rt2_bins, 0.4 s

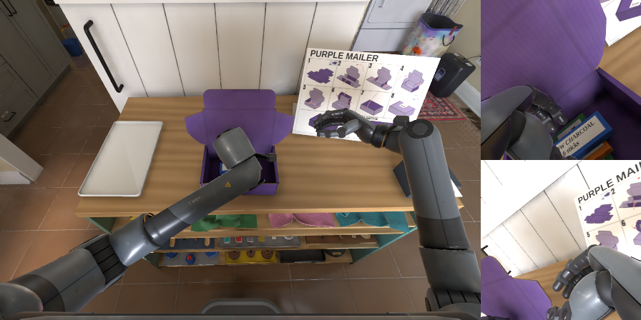R 580 -232 1019, -1 94 -35, 100 1 0, 21, tips 17 28 123, 25 66 125, 6 66 124, -14 66 121. L 536 -1 914, 0 0 -100, -100 0 0, 45, tips 17 -16 123, 26 -78 125, 6 -78 124, -15 -78 121. Base. Head 0 53. Camera 125 0 1465, 61 0 -80, 0 -100 0

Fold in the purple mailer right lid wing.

0 128 128 128 128 128 128 199 128 128 128 128 128 128 128 128 128 128 128 128 128 128 131 128 128 128 135 128 128 128 128 128 128 128 128 128 128 128 128 128 128 128 128 128
